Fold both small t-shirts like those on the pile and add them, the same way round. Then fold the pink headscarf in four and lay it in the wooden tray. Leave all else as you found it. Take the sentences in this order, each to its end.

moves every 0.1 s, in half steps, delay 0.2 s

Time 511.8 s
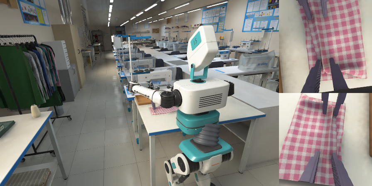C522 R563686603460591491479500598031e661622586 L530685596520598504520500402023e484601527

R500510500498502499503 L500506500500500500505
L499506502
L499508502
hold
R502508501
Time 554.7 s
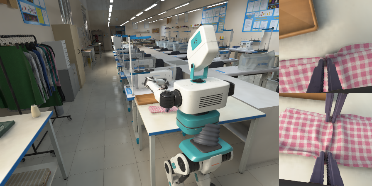C522 R559686580493585553599500512003e629618582 L556688612499600505599500512003e517600548

hold
hold
R503510499498500499490
L497508501
R503508499
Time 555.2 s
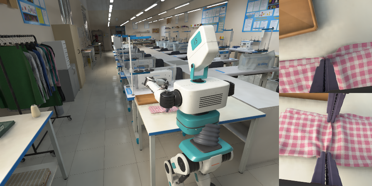C522 R559686580493585553599500512003e628618582 L556688612499600505599500512002e517601548

L497510501
R503510499
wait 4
R503494499 L496494499
R503480499 L496480499
R499468497 L499468502
R499464497 L500464500
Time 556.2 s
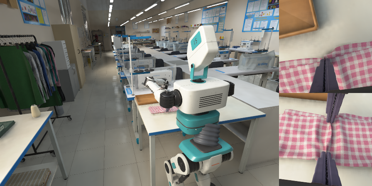C522 R560685580494585553599500512002e628618582 L556687611499600505599500512002e517600548

R499466497 L500466500
R498468499 L498466499
R498468499 L499466502
R499466497 L499466502
R501466498e499468502 L500468500
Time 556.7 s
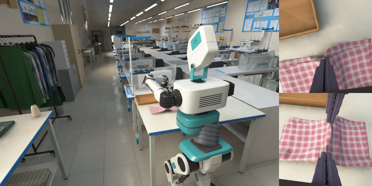C522 R559677580494585552599500512002e628613582 L556678611499600505599500512002e516595547

R499466497e499452502 L498466499e498490499
R499468497e500458500 L498466499e498484496
R499470497e500464500 L500470500e501480496
R500480500e503472499 L500480500
hold
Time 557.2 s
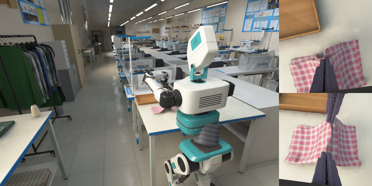C522 R559667580494585553599500512002e628604583 L555669611499600505599500512002e515591546

hold
hold
hold
R500476500 L501476503
R500450500e507458497 L501450503
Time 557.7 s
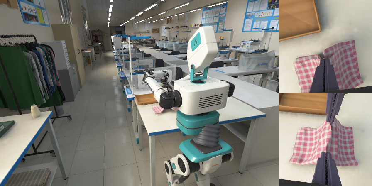C522 R559665580494585552599500512002e628601582 L555666611499600505599500512002e515590545

R499442497498498499500e504444493 L500440500
R499446497e504454493 L500444500
R500450500e506464494 L499448502500498500500
R500454500499500502500e510458492 L499452502
R500456500e509452489 L499456502
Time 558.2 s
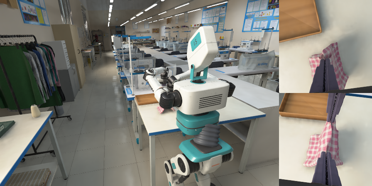C522 R559652580494585552599500513002e629591581 L555653611499600505599500512002e516584544

R500460500500498500500e508464491 L499460502501498498500
R500464500499492497500 L497464501501492498500
R501468503499486497500 L493468503501486498500
R502468508502478497500 L487468506502478497500
R504470512502472497500 L481470507503472495500
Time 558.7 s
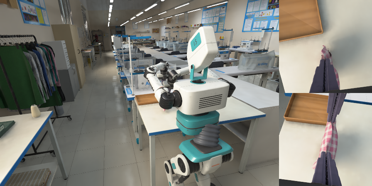C522 R559642580492585552599500516002e631581579 L555643611500600505599499515002e518580543

R505472518501470496500 L475472510503470495500
R508476524502470494500 L469476511501470496500
R505478525502470494500 L466480511501470496500
R503482524502470494500 L465484510503470495500
R501488524504472493500 L467488510504470493500
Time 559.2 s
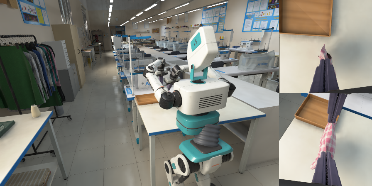C522 R561633585482585549590495543002e641579581 L548634613503600507591495542002e516577541

R495492526506472494500 L469492511506470494500
R492494526507472493500 L472494510509472494500
R492494526510472492500 L472496510510472492500
R493496529510472492500e513514506 L470496509510472492500
R492496531510472492500e514516507 L470496509510472492500
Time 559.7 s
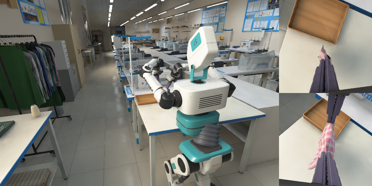C522 R560630592474584548575487565002e648580582 L540631616506599514575486565002e510576538

R491496532510472492500 L470496509512472493500
R490496534512472493500 L471496507512472493500
R490496537512474493500 L470496509510472492500
R490498537510474492500 L472496510510472492500
R489498538510472492500 L471498512510472492500
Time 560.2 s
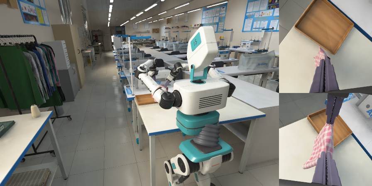C522 R557629601467581548553474581002e652583584 L532630618508596526554474580001e500575532

R488498540512472493500 L470498513510474492500
R486498543514474493500 L470498516512474493500
R485498545514474493500 L469498518515474495500
R481498547517476497500 L470498521517476497500
R478498552518476498500 L466498526518476498500
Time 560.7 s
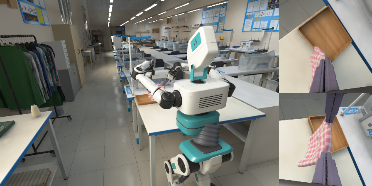C522 R553629612460579547529462588002e654586585 L523629622506592538529462588001e494575527

R473500559521476497500 L466500530520476499500e488494482
R469500561521478497500 L465500532520476499500
R468500563522478500500 L465500535520476499500
R468500563520476499500 L467500538521476497500
R471500562520476499500 L470502538520478499500
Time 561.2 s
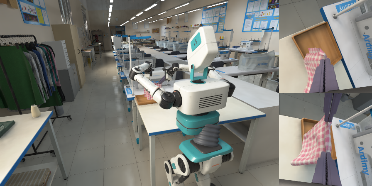C522 R546628628451571551508446584002e653590586 L514629630498584554508446584001e490574523

R472500561522478500500 L472502539520478499500
R475500560522484500500 L475500541522482500500
R478500559519488500500 L479500543521486502500
R478502559518492502500 L479502546518490502500
R481502562519496503500 L480502552517494504500
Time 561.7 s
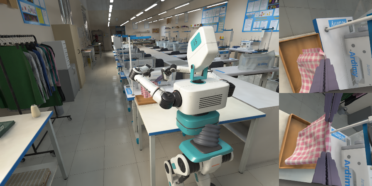C522 R539629643442563552493433573002e649595586 L507629640488573567493432573001e490575524

R482502560518496502500 L481502554517496504500
R481502557518496502500 L481502554518496502500e518516524
R484502554517496504500 L483502551518494502500
R486504551517496504500 L485502548518494502500
R488502547517498504500 L487504544517496504500
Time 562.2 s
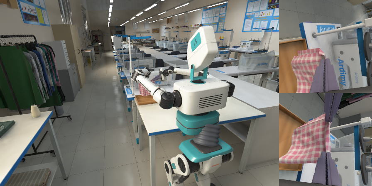C522 R533629659437553557489421561002e641600586 L502630654483562577491421561001e494580530

R490504541515500503500 L488504540514498504500
R492504538512500503500 L490502537512498503500e510536518
R494504534511500502500 L492502533512498500500e509534515
R494504532511500502500 L492506531511498502500
R493502529511502502500 L494504527511500502500
